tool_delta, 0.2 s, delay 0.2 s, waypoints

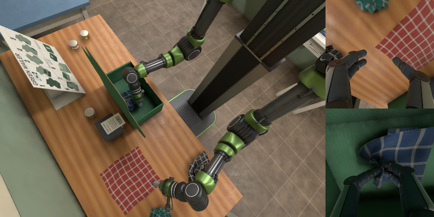R -61 914 342, -9 100 -3, -60 -3 80, 0, tips 0 -4 140, 12 6 144, -12 6 144. L 106 812 -116, -7 100 -5, -97 -6 23, 59, tips 0 39 146, 12 -37 147, -12 -37 147. Base. Camera 934, 11 94 32, 99 -12 0

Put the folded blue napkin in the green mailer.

R500531459500501500500t500519489i500483491m500483491 L500500500500500501501t500500500i500500500m500500500 B500500500
